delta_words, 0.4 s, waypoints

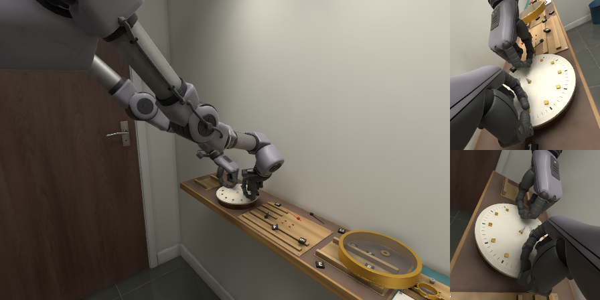R 91 440 863, -6 100 2, -27 -3 96, 0, tips 16 40 107, 21 50 109, 5 45 62, -12 43 56, -28 40 50. L 14 440 958, 2 100 -6, -89 4 45, 0, tips 16 -37 108, 21 -53 110, 5 -44 66, -12 -41 59, -27 -39 54. Base. Camera 466, 0 28 96, 100 0 0

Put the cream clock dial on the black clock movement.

R right 1 away 1 tipnear 1t501504498i500495497m500500500r500500500l500500500 L right 1 down 1 tipnear 1t500496498i499504499m500500499r500500500l500500499 B500500500
